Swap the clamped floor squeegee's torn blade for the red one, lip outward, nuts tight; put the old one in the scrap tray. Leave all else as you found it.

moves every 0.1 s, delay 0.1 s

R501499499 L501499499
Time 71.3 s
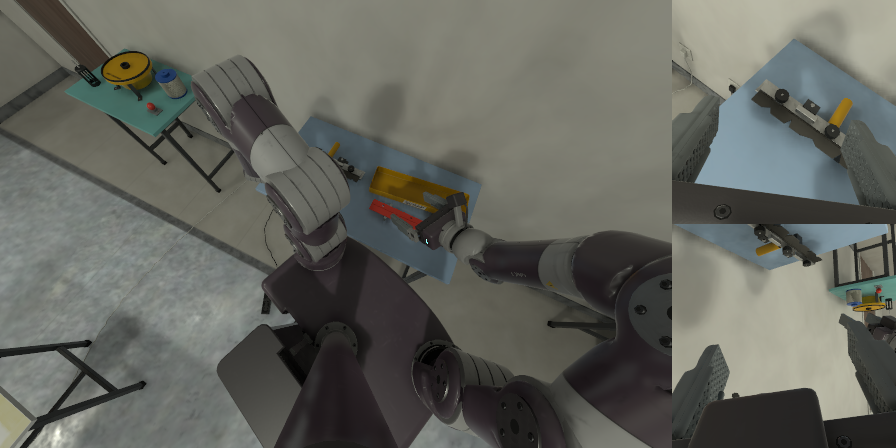C568 R546629321460555573417513445094e562534252 L450651390503554584600492502094e464554324

B501503504
B503512514
B507524527
B510536540
B512547552
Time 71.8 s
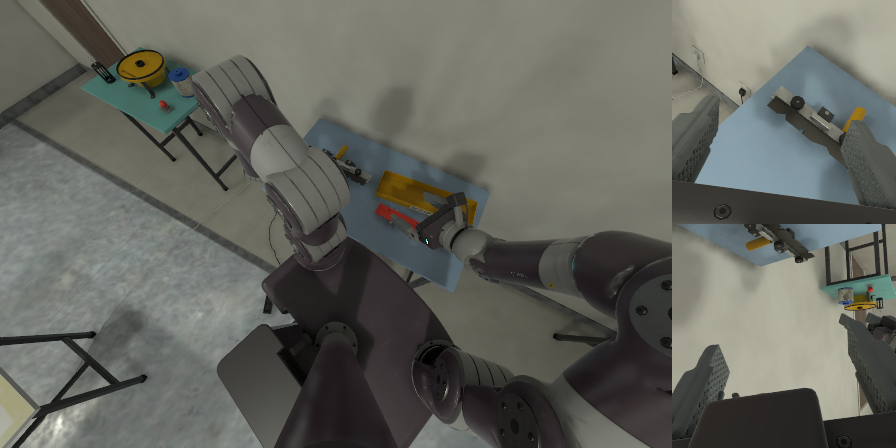C568 R546628322460555573417513445094e561534252 L449650391502554584600492502094e464554325

B513554560
B514559565
B514561567
B513559566
B512555563
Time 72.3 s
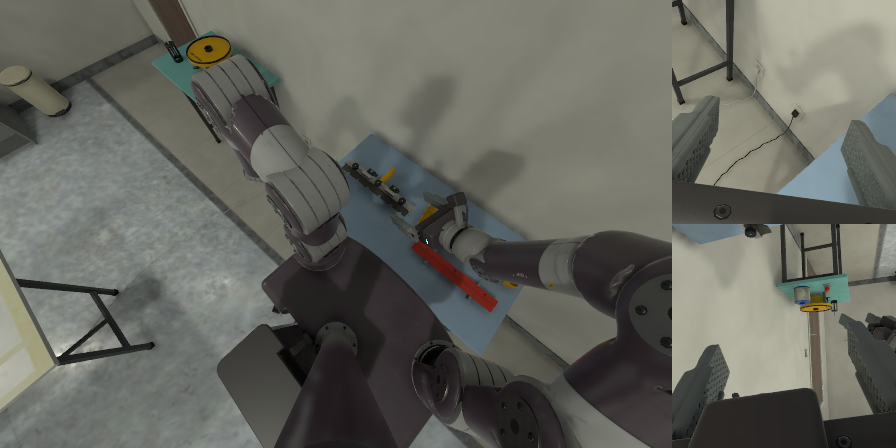C568 R546629321460555573417513445094e563534247 L450651390503555584600492502094e467554321

B512550557
B511542547
B508532535
B505520522
B502508509
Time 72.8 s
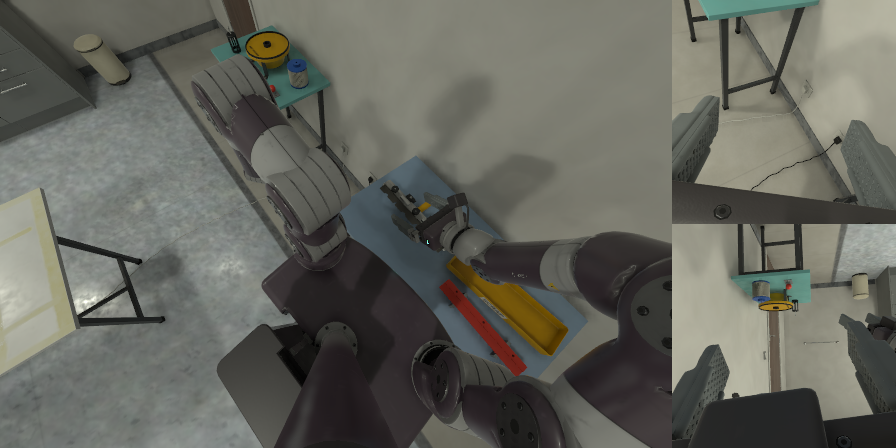C568 R547629320460556573418513445094e563534248 L451651389503555584600492502094e466554321

hold
hold
hold
hold
hold
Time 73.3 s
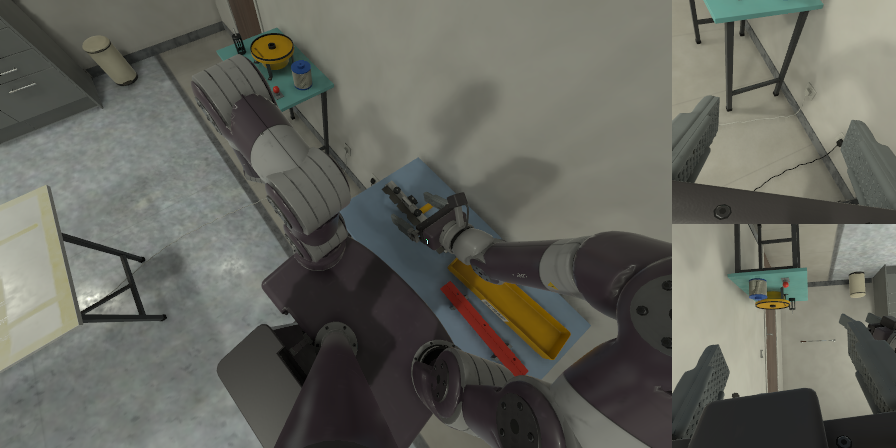C568 R546628322460555573417513445094e561534253 L450650391503554584600492502094e463554325

hold
hold
hold
hold
R497499502498498504464 L504502507497501501464
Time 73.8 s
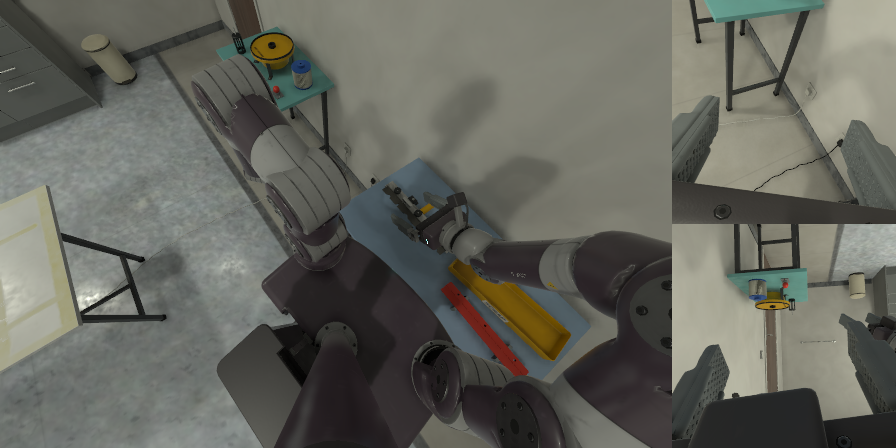C568 R546628321460555573417513445094e562534252 L450651390503554584600492502094e464554324

R494499505495497507500 L507505516493501503500
R494500506493496508500 L511506520491501504500
R495500505493496508500 L514505520491502503500
R496501503492496508500 L517503520492502503500
R498501501490496507500 L520502519492501503500
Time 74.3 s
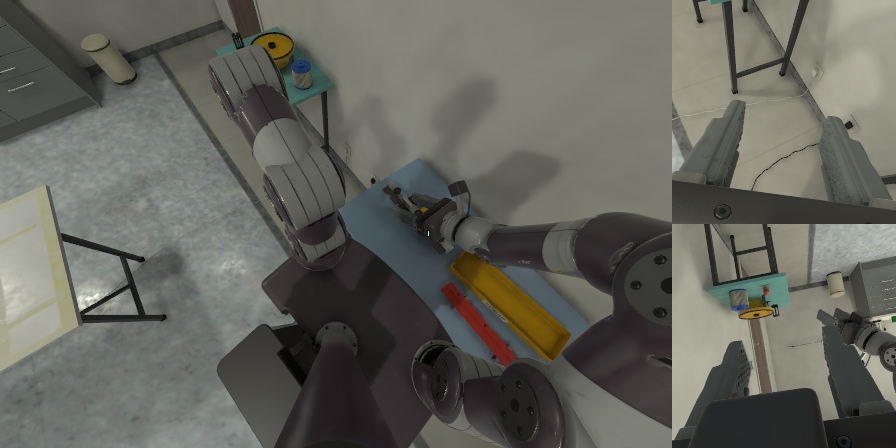C568 R544629324450557565420498440058e563534256 L454654398502564576600496500058e468553329

R500503500489496506500 L525502518491501503500
R502505500488497505500 L528501518491502503500
R505507499486498504500 L532500517490502503500
R508508498485498502500 L537499516490502503500
R512509497485499500500 L542498513490502502500
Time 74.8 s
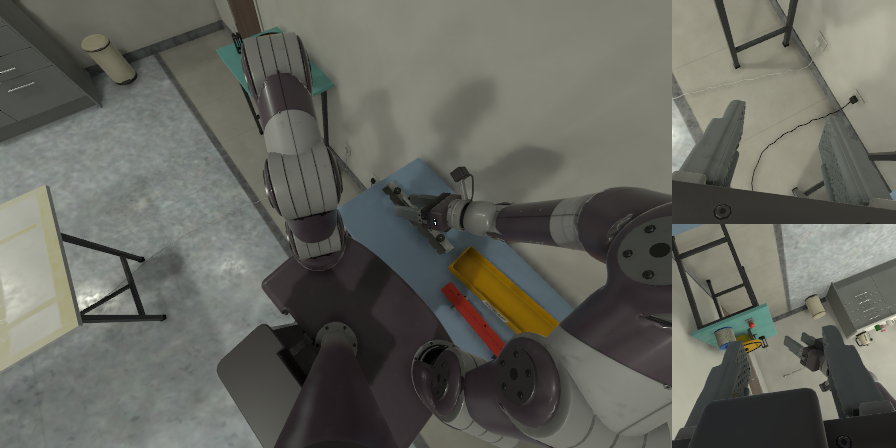C568 R544631324440564549425476438058e566536262 L467655409500577564600502497058e477553335

R515510496485500499500 L545498509491502501500
R518511496484502497500 L549497505491502501500
R522511496484503495500 L552497501490502501500
R526511496484504493500 L556496495489503501500
R529512497484505491500 L559496490489503500500
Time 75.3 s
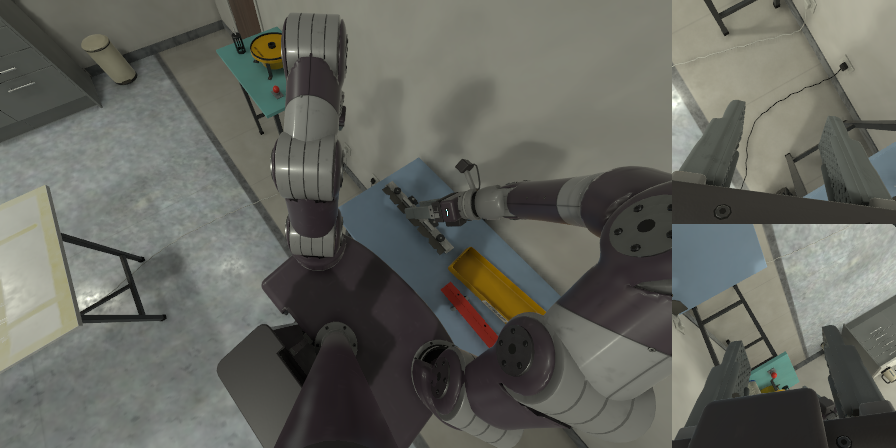C568 R553637323443577528423462449058e570538267 L492654415499587549600505494058e491550342

R531511498486506490500 L560495485489504500500
R533510498487507489500 L560494480489504500500
R536508498488509487500 L560493475489504500500
R538507499489510486500 L559492471489505500500
R538505500490510486500 L556491467488505499500
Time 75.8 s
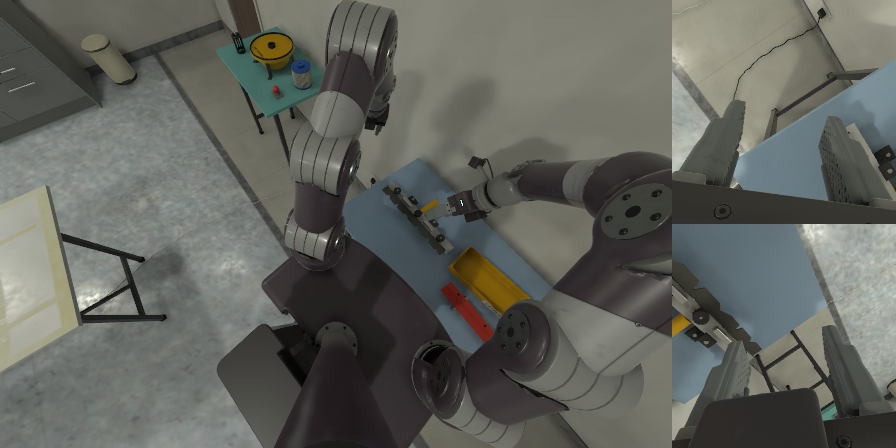C568 R572643323465593511409469471058e573541271 L528651406500596528599504486058e507548343

R539504501491510486500 L554491465488505499500
R539502502493510486500 L551491462489506500500
R538501502495511486500 L547490460489506501500
R536499502496511486500 L543489459489506500500
R532497503497509487500 L536490462490505500500
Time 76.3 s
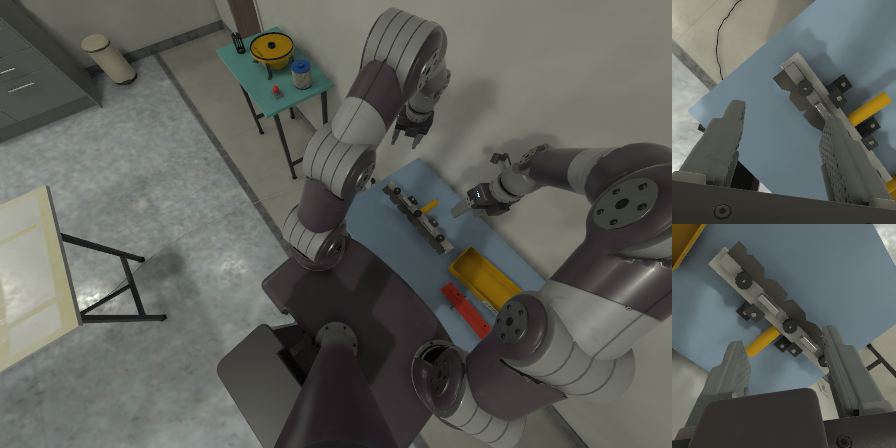C568 R593645325490599502401490494058e575544275 L555646387500600507597502475058e520548338

R519497501498505491500 L521494476494503500500
R506499499 L506498491
R499499499
hold
hold
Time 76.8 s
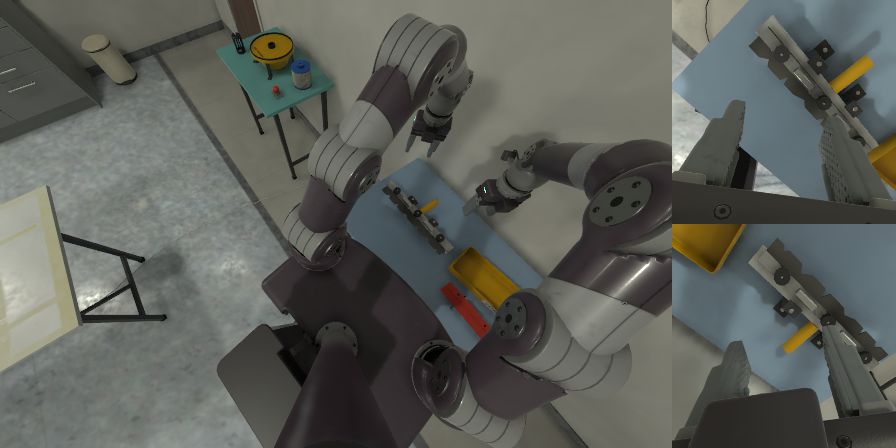C568 R601645326500600500400500500058e576546276 L563645379500600500596500472058e524549335

hold
L500498498
R499499497
hold
hold
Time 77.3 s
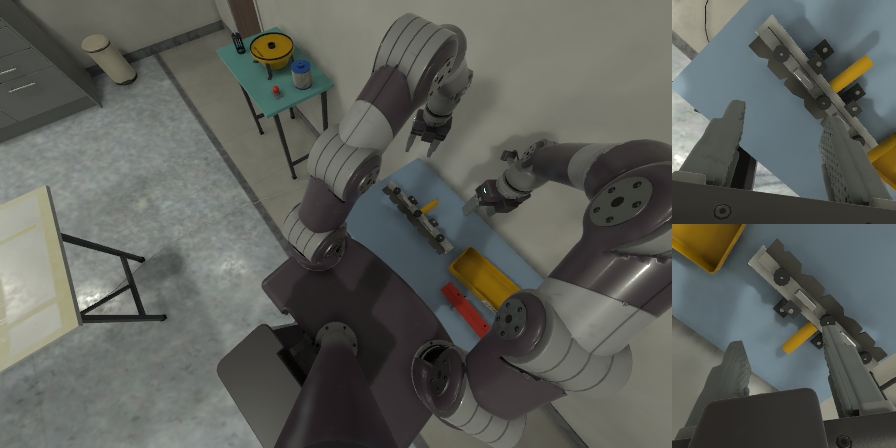C568 R600645325500600500400500500058e576545276 L563645379500600500596500472058e524549335

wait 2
R500500499 L499500499
R500504499e501506501 L499504499e501505501
R499510499e501512501 L499510498e501511501
R499516499e501517500 L500516498e501517501
R500521499e501521501 L500520499e502520502
